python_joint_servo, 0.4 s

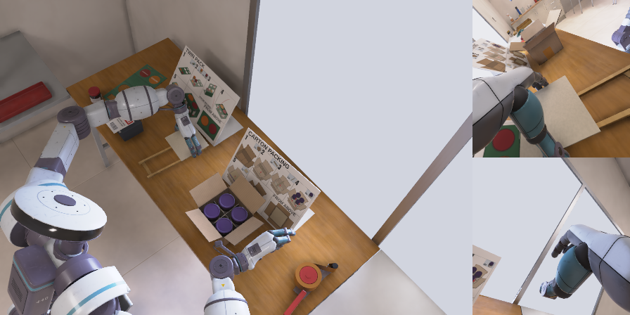R joints 111 80 -94 139 -12 -72 97, 692 -358 360, 80 -19 -57, 56 -13 82, 44, tips 21 14 153, 22 102 155, 9 54 93. L joints 88 52 -62 73 109 -81 -80, 761 355 71, 0 -2 -100, 6 100 -2, 119, tips 22 29 143, 30 -141 147, 6 -141 148. Torso joints 435. Base. Camera 139 -677 1828, 36 40 -84, 78 -62 5
right.servo_j([1.943, 1.402, -1.639, 2.418, -0.214, -1.265, 1.689])
right.gripper.move(0.044)
right.move_thumb(0.021, 0.014, 0.153)
right.move_index(0.022, 0.102, 0.155)
right.move_middle(0.009, 0.054, 0.093)
left.servo_j([1.532, 0.909, -1.079, 1.280, 1.905, -1.410, -1.397])
left.gripper.move(0.119)
left.move_thumb(0.022, 0.029, 0.143)
left.move_index(0.030, -0.141, 0.147)
left.move_middle(0.006, -0.141, 0.148)
torso.move(0.435)
base.move(0.000, 0.000, 0.000)

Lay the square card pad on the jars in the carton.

right.servo_j([1.945, 1.403, -1.637, 2.419, -0.211, -1.265, 1.687])
right.move_thumb(0.022, 0.014, 0.153)
left.servo_j([1.577, 0.930, -1.059, 1.493, 1.871, -1.361, -1.188])
left.move_thumb(0.022, 0.029, 0.142)
left.move_index(0.030, -0.136, 0.149)
left.move_middle(0.006, -0.139, 0.148)
torso.move(0.434)
